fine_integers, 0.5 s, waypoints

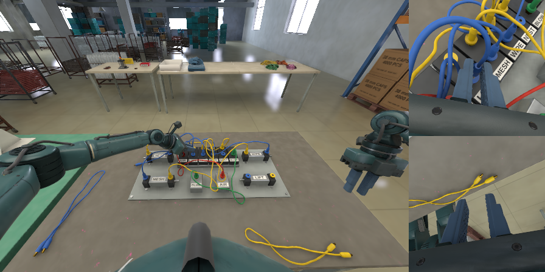R 322 -469 199, -33 11 -94, -30 -95 0, 24. L 610 48 107, 37 -66 -66, -87 -49 0, 11. Base. Head -2 39. Camera 115 -2 586, 78 -2 -63, -3 -100 0
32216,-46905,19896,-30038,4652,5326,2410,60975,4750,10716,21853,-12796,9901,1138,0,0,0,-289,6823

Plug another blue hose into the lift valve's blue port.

32217,-46905,19866,-30036,4654,5330,2410,60947,4746,9073,21863,-12796,9897,0,-2,0,-1,-276,6823
